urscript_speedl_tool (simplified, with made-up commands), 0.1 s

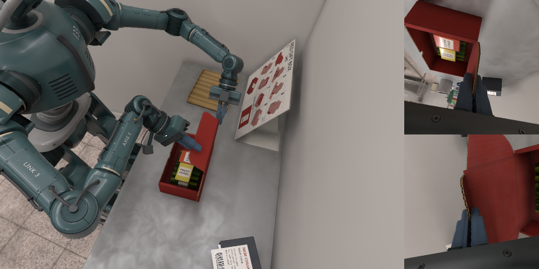R 14 658 408, 78 60 -20, -58 80 15, 2. L 98 738 578, -19 74 -65, 97 3 -25, 2. Base. Camera 1658, 4 82 57, 100 -5 0

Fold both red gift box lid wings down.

right: speedl(in_tool([-0.001, 0.038, 0.002, 0.80, 0.02, -0.01]), a=5)
right: rq_move(254)
left: speedl(in_tool([0.000, 0.000, 0.000, 0.00, 0.00, 0.00]), a=5)
left: rq_move(253)
set_base([0.000, 0.000, 0.00])
